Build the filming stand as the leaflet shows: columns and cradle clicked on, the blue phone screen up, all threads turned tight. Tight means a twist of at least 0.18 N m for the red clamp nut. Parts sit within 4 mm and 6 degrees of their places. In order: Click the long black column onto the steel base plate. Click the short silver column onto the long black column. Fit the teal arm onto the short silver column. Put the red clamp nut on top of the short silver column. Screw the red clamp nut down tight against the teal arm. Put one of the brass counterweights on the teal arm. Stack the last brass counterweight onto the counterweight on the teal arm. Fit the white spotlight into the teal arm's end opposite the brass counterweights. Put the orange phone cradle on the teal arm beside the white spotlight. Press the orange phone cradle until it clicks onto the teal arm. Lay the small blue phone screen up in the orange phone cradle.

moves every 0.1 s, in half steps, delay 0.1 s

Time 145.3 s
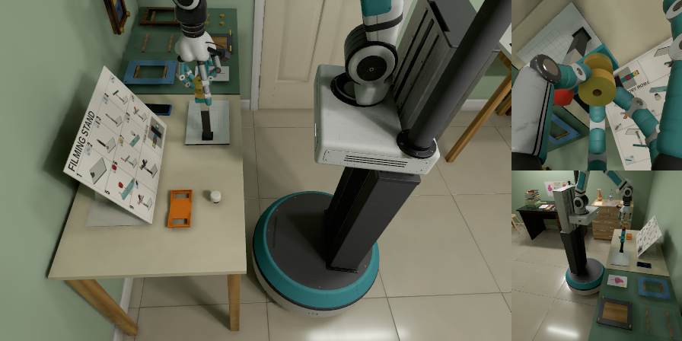C552 R467648446500600502400501494030t500478646i589471645m514520646r488519646l411471645e549527434

R502506502
R502508502
R502508502m488487491r514485489
R502508502
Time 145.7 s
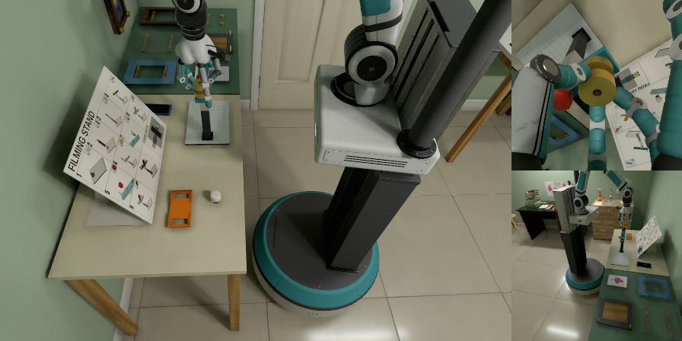C552 R467650446500600502400500495030t500478646i589471645m514520646r488519646l411471645e548527434

R502508502
R502508502
R502506502
R502506502
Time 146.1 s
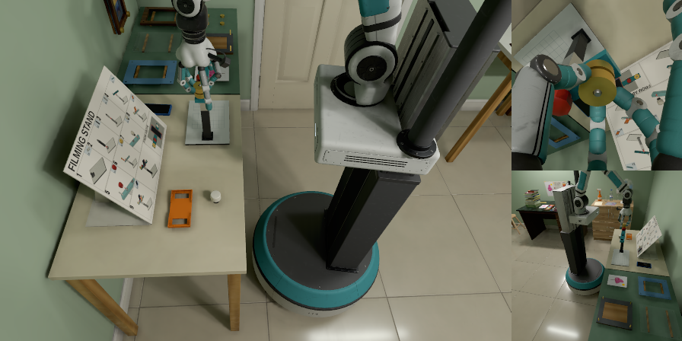C552 R467652446500600502400500495030t500478646i589471645m514520646r488519646l411471645e547527434

R504508502
R504508502
R502498502
hold
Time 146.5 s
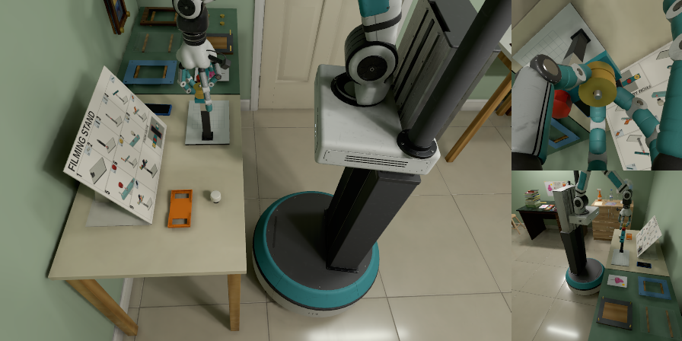C552 R467653446500600502400500495030t500478646i589471645m514520646r488519646l411471645e546528434

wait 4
Rt501515492m490490494r510488492
R502496502t500505498m496496499r504496498
Rt500499500m500501500r500501500
R502496502
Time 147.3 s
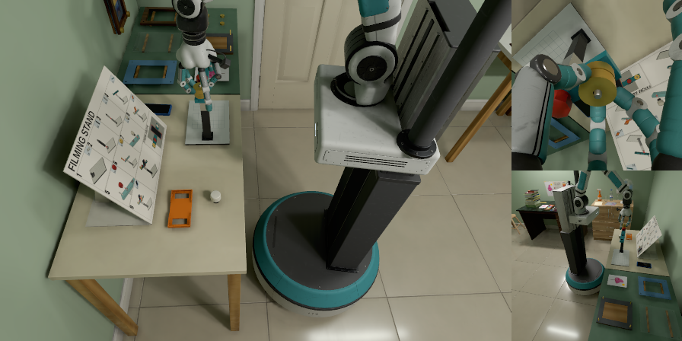C552 R467653446500600502400500495032t500477646i589471645m515520647r487520647l411471645e546528434

Rt500500499m500500499r500500499
R504492500t500500499m500500499r500500499
R505474492t500497500i503499499m502502500r498503500l497499499
R511460479500500504500t500492500i510497495m504506500r495506500l490497495
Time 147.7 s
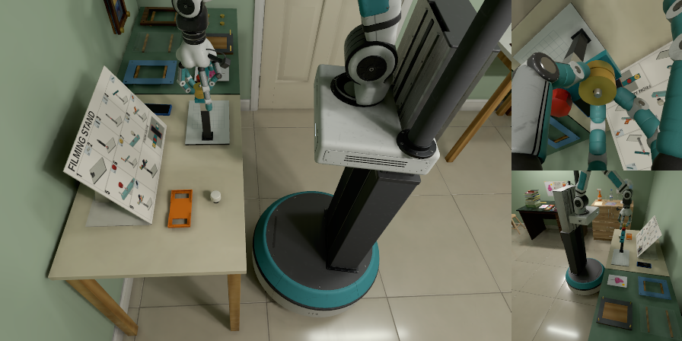C552 R467652446500600502400501495035t500475646i589471645m516521646r487521646l411471645e548527434

R523472448501496512500t500489500i513496493m506508500r492509500l487496492
R535496418499494520500t500492500i513496492r494506500l485495489
R538520401498492526500i512496491m502503500l487495490
R536536401494490528500i510497492l490496492
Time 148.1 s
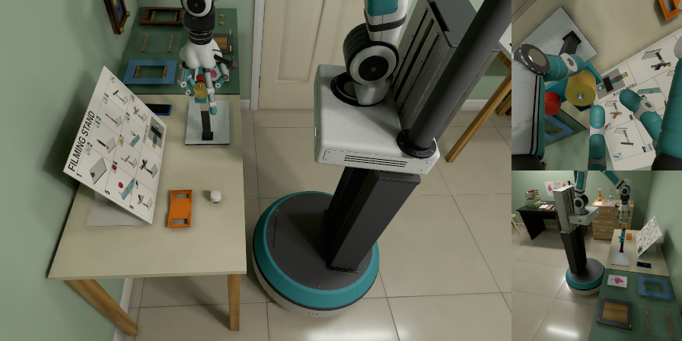C552 R471648433490599502401490492055t500465646i603467637m521529646r480529646l396466636e561524430

R530552408492488529500i508498494l494498495
R524562414490488527500
R519572419491488515500i502499498l498500498
R515578425496488498500
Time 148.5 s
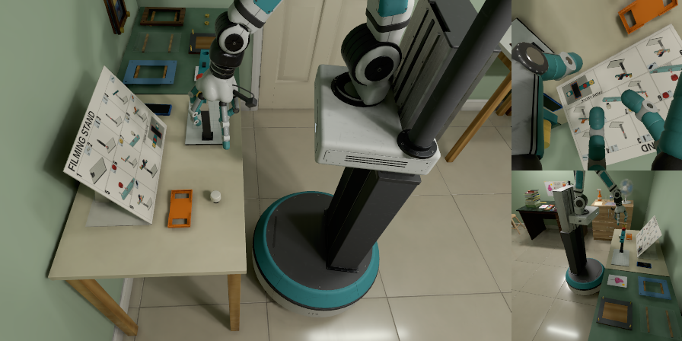C552 R477659413471596496406470485056t500464646i613464630m521529646r479529646l388464630e560524427

R508586433501488482500i501500499
R504592442504488470500i503499497
R503598452508488467500
R503600462508488471500
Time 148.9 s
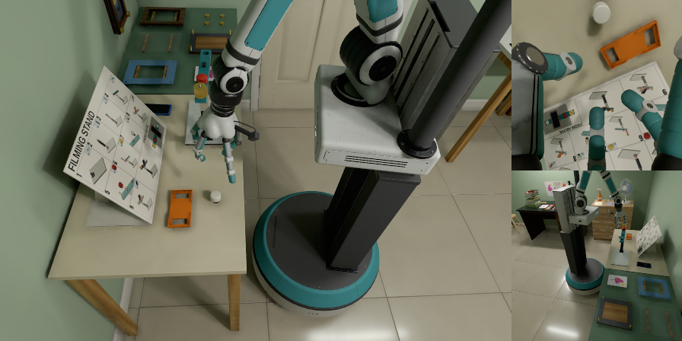C552 R478676400483598495404482477056t500464646i611464631m521529646r479529646l387464629e543529420

R504598474507492480500
R503592484503494488500
R503574492502496494500
R502552498
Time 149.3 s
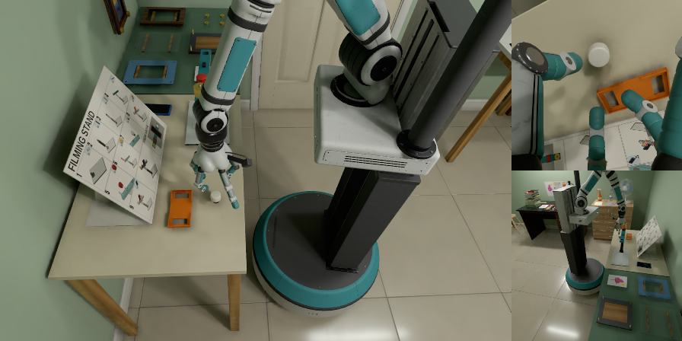C552 R479699393500600501405500470056t500464646i611464631m521529646r479529646l387464629e520546409

R502526500
hold
R502498502
hold
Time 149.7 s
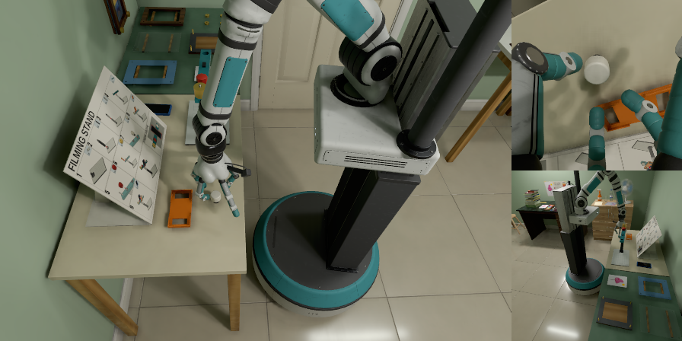C552 R479705393500600501405500470056t500464646i611464631m521529646r479529646l387464629e517548408

hold
hold
R500516502t500503500i502499498m499498500r502497500
R500532502498500500500t500504500m498497500r503496500
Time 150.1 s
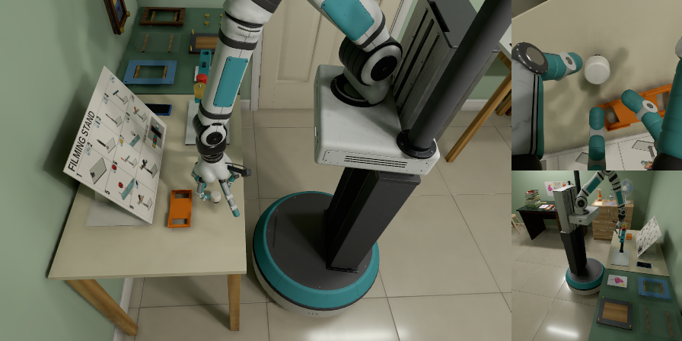C552 R479706393500600501405500470055t500465646i611464631m521529646r479529646l387464629e516549407

R500538502t500504500
R500532500t500504500i501500499m498497500r503496500
R502524500t500504500m498497500r503496500
R502516500t500504500m498497500r503496500
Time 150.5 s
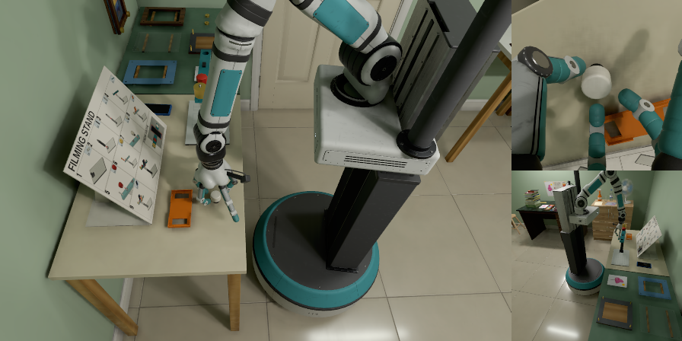C552 R479713393500600500405500470044t500470646i612464630m518525646r483524647l387464629e512555406

R502508502t500504500m498497500r503496500
Rt500504500m498497500r503496500
Rt500504500m498497500r503496500
Rt500504500m498497500r503496500
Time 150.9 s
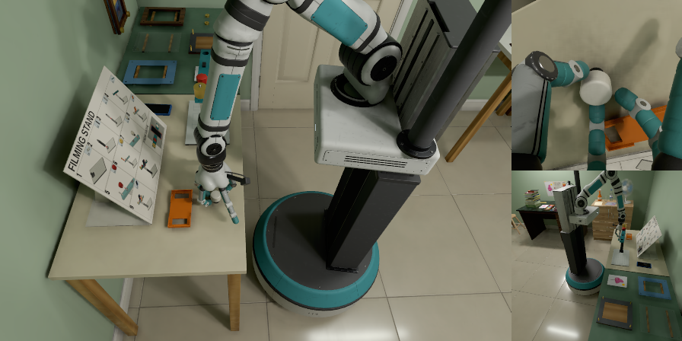C552 R479714393500600500405500470035t500475646i611464631m516522646r486519647l387464629e511556406

Rt500504500m498497500r503496500
Rt500504500m498497500r503495499
Rt500499500m498497500r500499499
Rm497497500
Rm497497500
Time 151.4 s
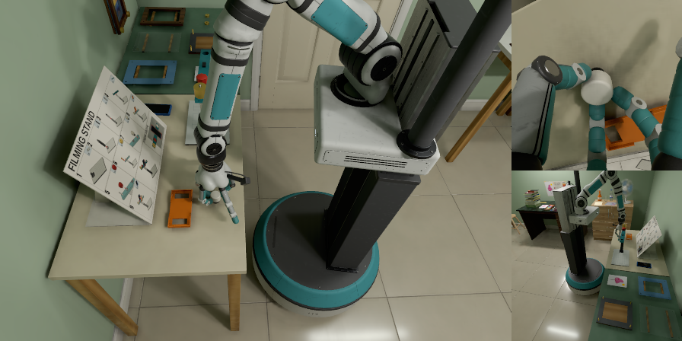C552 R479714393500600500405500470029t500477647i611464631m513518646r488518647l387464629e511556406

Rm499499500
Rt500509496i500500499m497496497r505494497l502500502
Rt500516492i497501502m494491494r508489494l505501504
Rt500516492i494502505m493490493r508489493l506502505
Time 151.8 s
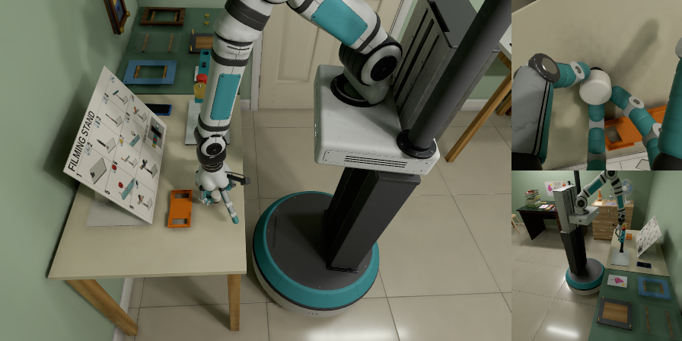C552 R479714393500600500405500470027t500477646i610464632m512517646r488517646l388464630e511556406

Ri495502504m493490494r508489493l506502505
Ri496501503r508488493l506502505
R502496502t500515492m493489494l506502505
R502474502i499500500l506502504
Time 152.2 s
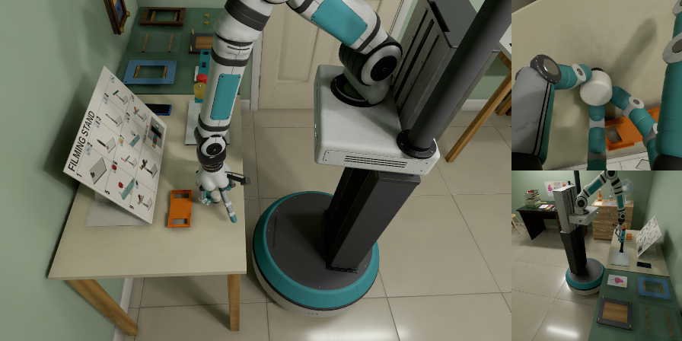C552 R479714393500600500405500470026t500478646i600468640m512516646r488516646l395466636e511556406

R500448502m492489493l506502504
R499420508498500502500t500516491r509487492l506502504
R497400514498500506500t500517491m492488492l507502504
R498392526497500512500t500518490m491487492r509486491l507502504
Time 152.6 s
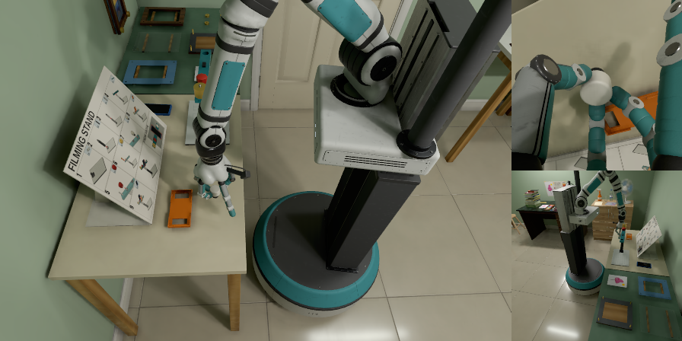C552 R478702394499600499405499470025t500478646i595469643m512516646r489516646l403468641e521544410

R502392536495500518500t500520489m490486491r510485490
R507398548493500522500l505502502
R510402557496500524500
R512410567497500520500t500519489
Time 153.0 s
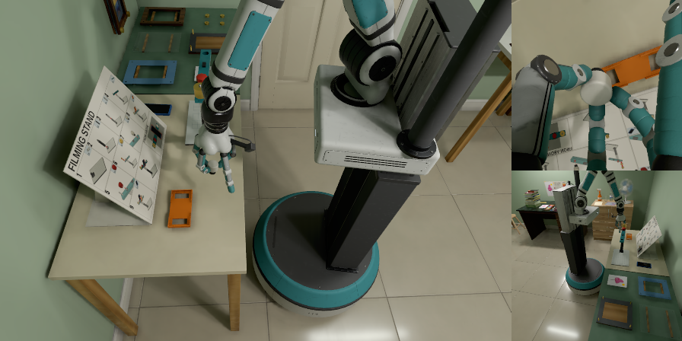C552 R478680402485599495406484470025t500479646i595469643m512516646r488516646l410471645e543529421

R515414575501500514500
R517422581504500506500
R518428585508502497500
R516434591508502495500
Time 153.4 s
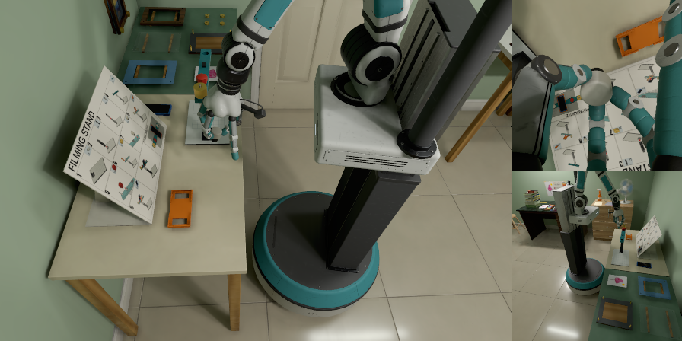C552 R481662418476597496408476470025t500479646i595469643m512516646r488516646l411471645e564523429

R514440597508500497500
R511448602510500501500
R505454604510502505500
R497460606511502511500
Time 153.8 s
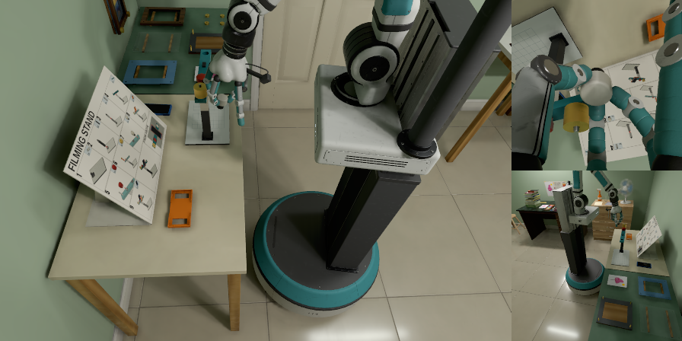C552 R484650438476597502408478469025t500479646i595469643m512516646r488516646l411471645e577523430

R489468609513502513500
R479476612513502507500
R471482612510502495500
R463490611503502482500
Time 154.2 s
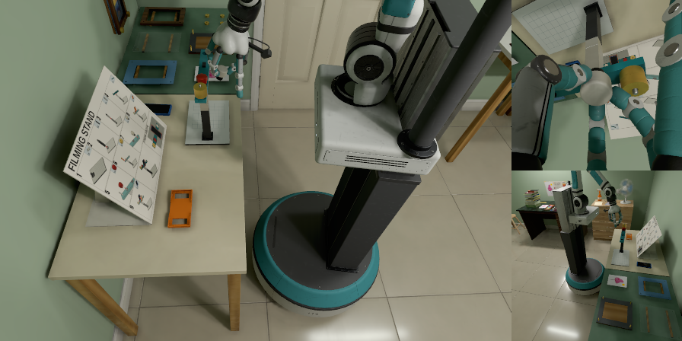C552 R481643461470595509409474468025t500479646i595469643m512516646r488516646l411471645e575523431

R455496609496502474500
R451502609492500470500
R451506607490500469500
R455512601490500475500
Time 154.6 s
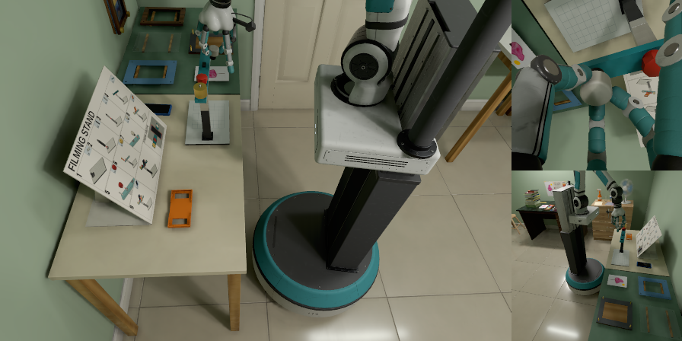C552 R472643484488599505405490469025t500479646i595469643m512516646r488516646l411471645e552527443

R460516589491500483500
R474524562495500490500
R488530533
R497520512
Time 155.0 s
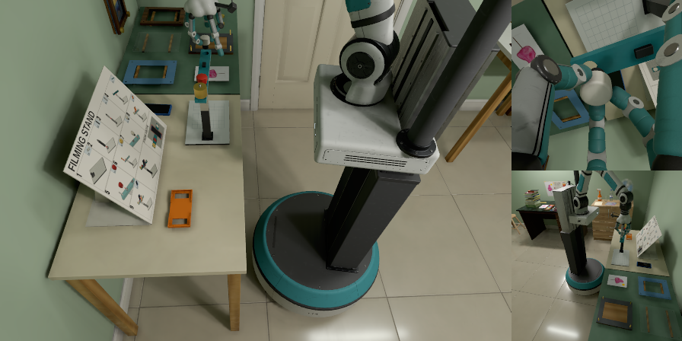C552 R464647500501600499405500469025t500479646i595469643m512516646r488516646l411471645e539534454

hold
hold
hold
hold
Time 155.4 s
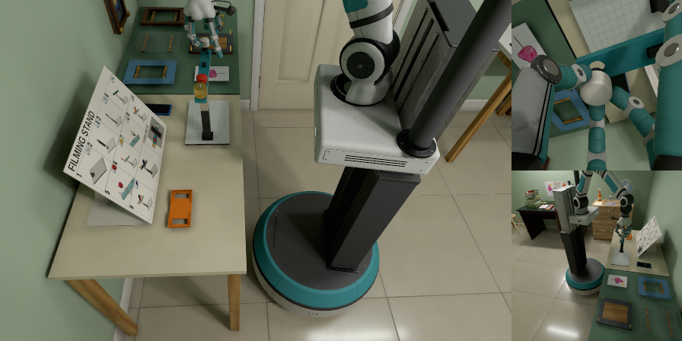C552 R464649501500600500405500469025t500479646i595469643m512516646r488516646l411471645e538535454

R502500498
R504502498
R504506498
R504510498
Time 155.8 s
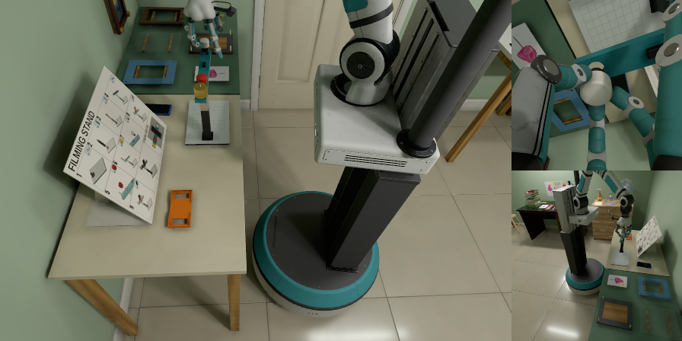C552 R464650501500600500405500469025t500479646i595469643m512516646r488516646l411471645e538535454

R504510498
R504510500
R502510500
R502510500
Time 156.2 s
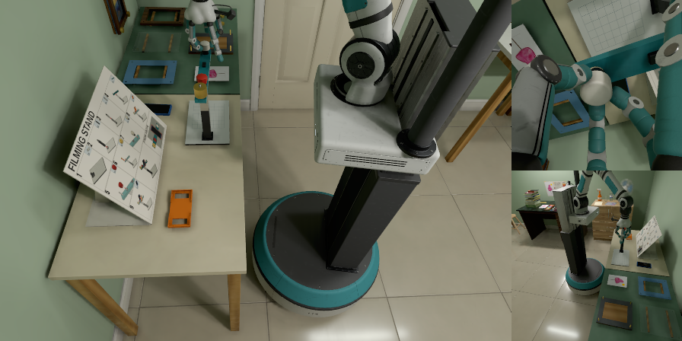C552 R464653501500600500405500469025t500479646i595469643m512516646r488516646l411471645e537535455

R502508500
R502508500
R502508500
R502508500
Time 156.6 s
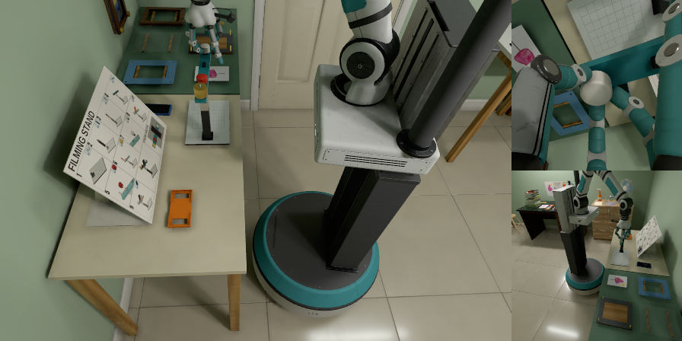C552 R464655501500600500405500469025t500479646i595469643m512516646r488516646l411471645e536536455

R502508500
R502510500
R502510500
R502506500
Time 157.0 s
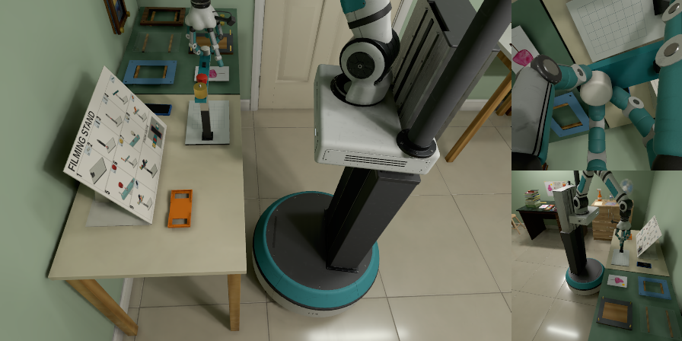C552 R464657501500600500405500469025t500479646i595469643m512516645r489516646l411471645e535536456

R502498500
hold
hold
hold
hold
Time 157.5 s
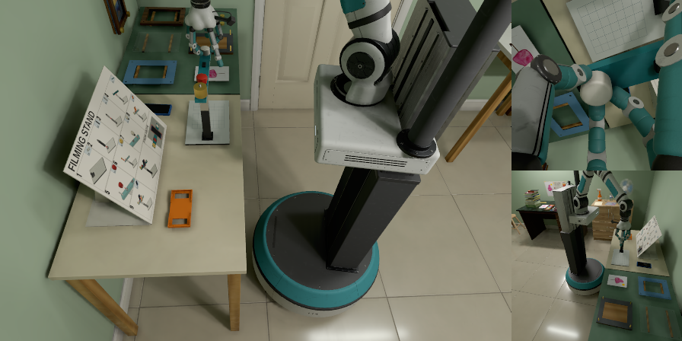C552 R464656501500600500405500469025t500479646i595469643m512516646r489516646l411471645e535536456

hold
R500500500
R498500500
hold
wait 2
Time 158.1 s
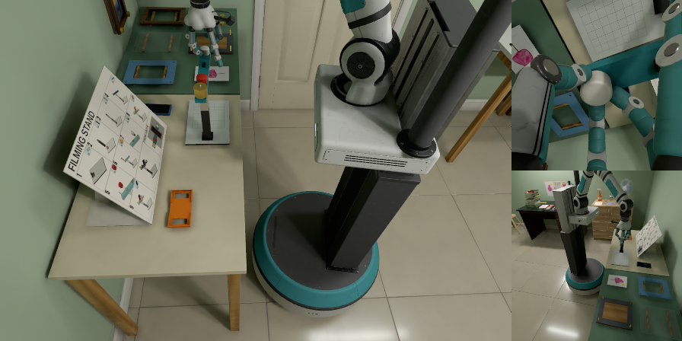C552 R464656501500600500405500469025t500478646i595469643m512516646r489516646l411471645e535537456

R500498500t500510495i502499499m495492495r505492495
Rt500499500i501500500m500499500r500499500
R500496500m500501500r500501500
Rm500501500r500501500
R502496500t500501500m500501500r499501500
R502492500t500500499i502499499m501502500r499501500l498499499
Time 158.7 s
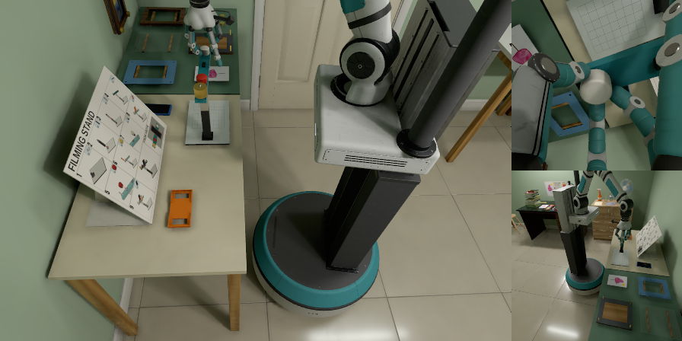C552 R464656501500600500405500469029t500476647i594470644m513517646r488517646l411471645e535537456

R502470498t500496499i505498496m503505500r496505500l494498497
R500448494500500502500t500491499i510497493m505508500r494508500l486495492
R491428479505500510500t500488500i514496490m507510500r492510500l484495490
R477420459511502517500t500488501i513496490m508510501r492511501l485495490
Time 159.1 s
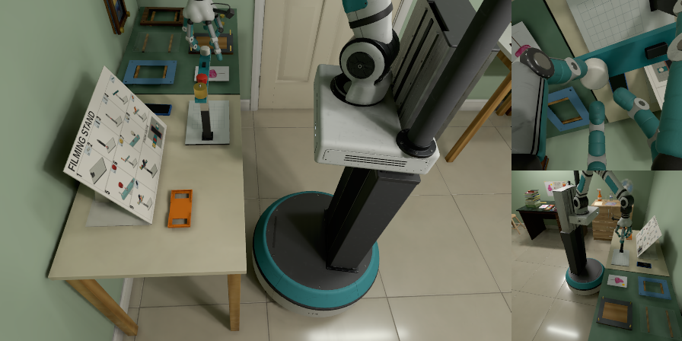C552 R463649500499600500405499469042t500469646i601467639m516523646r484523646l402468640e538535454

R466432434514502525500t500489501m508510501r492510501l489497492
R458454415512504533500t500489500i505498495m507510500r493510500l494498495
R458476405508504536500t500489500m507510500r493510500l497499497
R461488400506504536500t500489500i502499498m507510500r493510500
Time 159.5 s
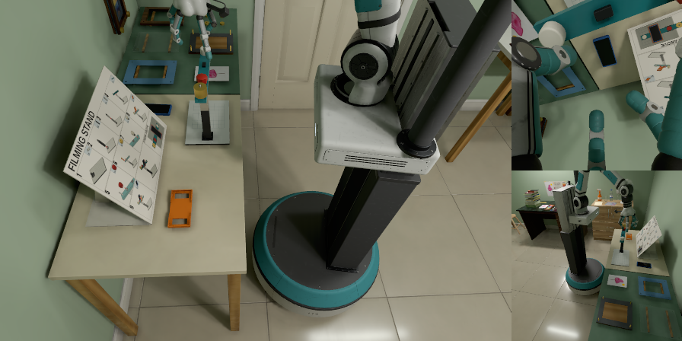C552 R453636483476596510407480471076t500453646i610464632m526536647r474536647l389464631e551527441

R465500398502504532500t500489500i504499496m507510500r493510500
R469506398496502526500t500493500i504499496
R473514398491502517500m503504500
R477518397488502507500
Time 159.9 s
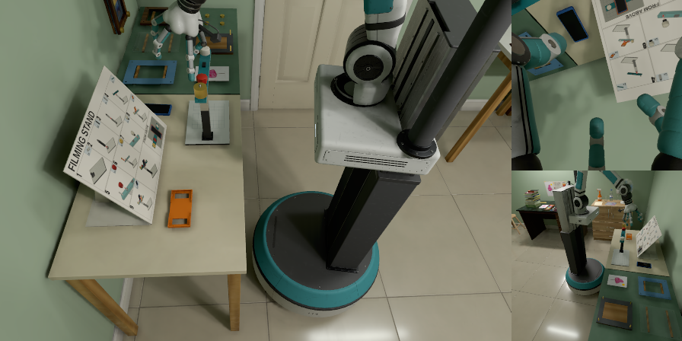C552 R446637460458590510411462474097t500443646i611464631m533546647r467545647l388464629e555525435

R481524397488502503500i503499497
R487528397486502503500
R493532396486502501500
R495534398486502501500
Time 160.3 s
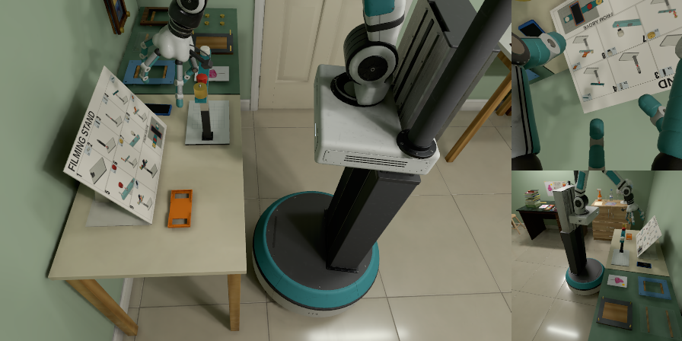C552 R442643438457590503411459479098t500443647i611464631m533546647r467546647l387464629e551526432

R502542402488502501500
R506546403488502501500
R510550405486502499500
R512554409488502499500
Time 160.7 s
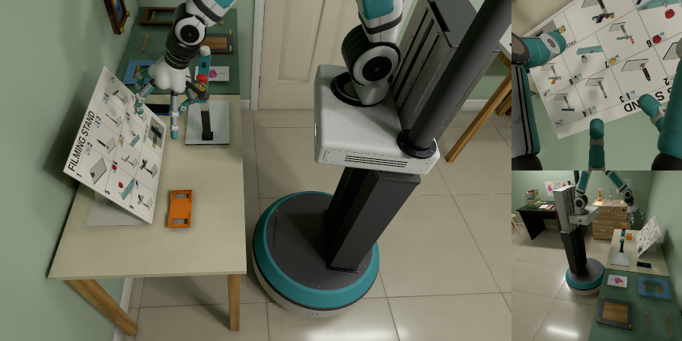C552 R442653416457590496411457485098t500443647i612464630m533546647r467546647l387464629e545528427

R516562415488502499500
R519568421490502497500
R519572429493502484500
R518574435498504474500
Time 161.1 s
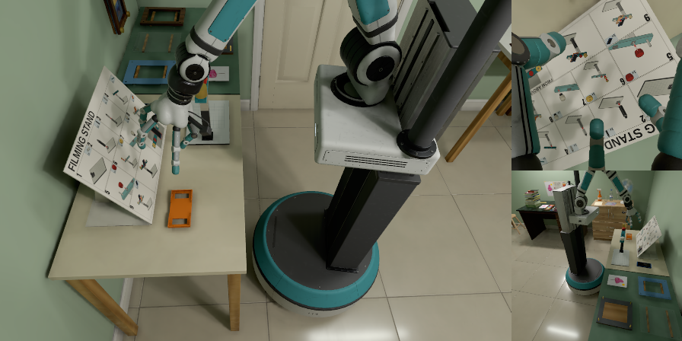C552 R445666400460591492409459489098t500443647i612464630m533546647r467546647l387464629e538531422

R516578443502504466500
R515582451506504464500
R513590459506504466500
R514596467508502469500
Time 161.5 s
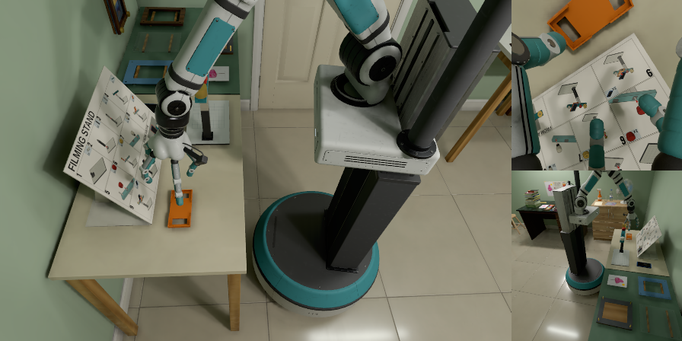C552 R449686387486599496401486492098t500443647i612464630m533546647r467546647l387464629e519545411

R513596477507502478500
R509590483505502484500
R505574492
R504554498500500498500
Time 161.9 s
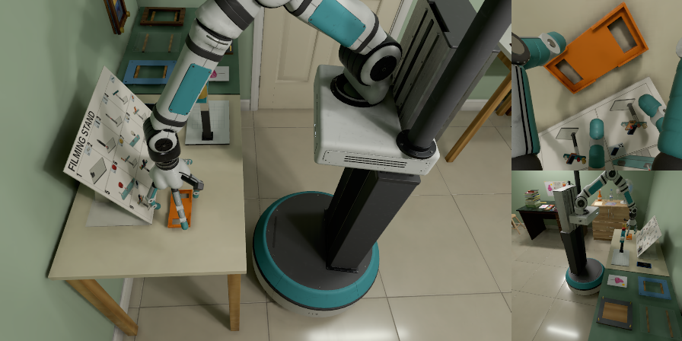C552 R451706383500600500400500493098t500443647i612464630m533546647r467546647l387464629e508560405

R502526502
R502506502
hold
hold
